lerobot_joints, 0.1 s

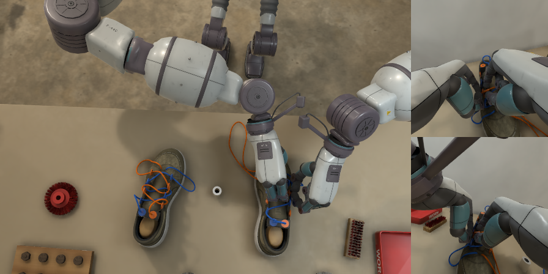R joints 138 24 -101 108 -151 61 -68, 834 164 101, 39 41 -83, 91 -1 42, 0, tips 21 44 153, 24 73 154, 9 54 89. L joints 138 58 -97 111 60 -57 84, 835 197 82, 16 -34 -93, -97 -23 -9, 0, tips 24 -48 133, 28 -65 136, 9 -54 86. Torso joints 239. Base. Camera 980 5 1023, -27 -6 -96, -16 99 -1
{"right_j1.pos": 138.1, "right_j2.pos": 23.6, "right_j3.pos": -101.1, "right_j4.pos": 107.6, "right_j5.pos": -150.9, "right_j6.pos": 61.0, "right_j7.pos": -68.3, "right_grip.pos": 0, "right_thumb_x.pos": 21.0, "right_thumb_y.pos": 43.6, "right_thumb_z.pos": 152.5, "right_index_x.pos": 24.1, "right_index_y.pos": 72.8, "right_index_z.pos": 154.5, "right_middle_x.pos": 9.1, "right_middle_y.pos": 54.1, "right_middle_z.pos": 89.3, "left_j1.pos": 138.2, "left_j2.pos": 57.9, "left_j3.pos": -97.1, "left_j4.pos": 111.4, "left_j5.pos": 59.7, "left_j6.pos": -56.9, "left_j7.pos": 83.9, "left_grip.pos": 0, "left_thumb_x.pos": 24.1, "left_thumb_y.pos": -48.4, "left_thumb_z.pos": 133.3, "left_index_x.pos": 27.9, "left_index_y.pos": -64.9, "left_index_z.pos": 135.7, "left_middle_x.pos": 9.0, "left_middle_y.pos": -54.1, "left_middle_z.pos": 86.3, "t1.pos": 239.3, "forward.pos": 0.0, "left.pos": 0.0, "turn_left.pos": 0.0}

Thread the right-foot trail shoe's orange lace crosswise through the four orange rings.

{"right_j1.pos": 138.1, "right_j2.pos": 23.8, "right_j3.pos": -101.1, "right_j4.pos": 107.7, "right_j5.pos": -150.9, "right_j6.pos": 61.0, "right_j7.pos": -68.3, "right_grip.pos": 4, "right_thumb_x.pos": 21.4, "right_thumb_y.pos": 40.3, "right_thumb_z.pos": 153.4, "right_index_x.pos": 24.0, "right_index_y.pos": 75.8, "right_index_z.pos": 155.5, "right_middle_x.pos": 8.1, "right_middle_y.pos": 54.1, "right_middle_z.pos": 93.3, "left_j1.pos": 138.2, "left_j2.pos": 57.9, "left_j3.pos": -97.1, "left_j4.pos": 111.4, "left_j5.pos": 59.7, "left_j6.pos": -56.9, "left_j7.pos": 83.9, "left_grip.pos": 0, "left_thumb_x.pos": 24.4, "left_thumb_y.pos": -52.0, "left_thumb_z.pos": 131.8, "left_index_x.pos": 28.5, "left_index_y.pos": -60.4, "left_index_z.pos": 133.5, "left_middle_x.pos": 9.0, "left_middle_y.pos": -54.1, "left_middle_z.pos": 86.6, "t1.pos": 239.3, "forward.pos": 0.0, "left.pos": 0.0, "turn_left.pos": 0.0}
